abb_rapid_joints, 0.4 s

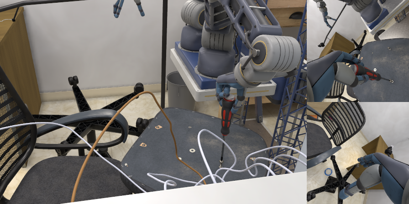R joints -19 -14 10 132 -29 32 50, 521 8 951, 0 0 -100, 100 0 0, 81, tips 13 -10 103, 18 89 104, 3 90 105, -11 90 102. L joints 61 44 -31 74 -148 -107 14, 336 579 868, 2 -4 -100, -30 95 -5, 21, tips 13 -20 104, 21 -53 105, 6 -55 105, -8 -36 47. Torso joints 359. Camera 651 1224 1289, -16 -84 -51, -98 18 1
T_ROB_R: MoveAbsJ [-18.7,-13.9,10.5,131.8,-28.7,32.1,50.0], vmax, fine, tool0;
T_ROB_R: g_MoveTo 80.6;
T_ROB_R: Set_thumb [12.5,-10.3,103.3];
T_ROB_R: Set_index [17.8,89.0,104.3];
T_ROB_R: Set_middle [3.3,89.6,105.3];
T_ROB_R: Set_ring [-10.6,89.9,102.2];
T_ROB_L: MoveAbsJ [61.0,43.5,-31.1,74.3,-147.6,-106.7,13.6], vmax, fine, tool0;
T_ROB_L: g_MoveTo 21.2;
T_ROB_L: Set_thumb [13.0,-20.2,104.3];
T_ROB_L: Set_index [20.6,-52.9,104.7];
T_ROB_L: Set_middle [6.0,-55.0,105.0];
T_ROB_L: Set_ring [-8.3,-36.4,47.4];
Set_torso [359.5];

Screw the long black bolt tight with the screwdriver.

T_ROB_R: MoveAbsJ [-18.6,-13.8,10.5,131.9,-28.8,32.0,50.1], vmax, fine, tool0;
T_ROB_L: MoveAbsJ [60.6,36.0,-36.7,89.9,-128.4,-90.7,40.1], vmax, fine, tool0;
T_ROB_L: g_MoveTo 6.6;
T_ROB_L: Set_thumb [14.1,-42.2,97.3];
T_ROB_L: Set_index [18.8,-46.9,102.9];
T_ROB_L: Set_middle [4.7,-40.5,98.2];
T_ROB_L: Set_ring [-8.3,-36.5,47.3];
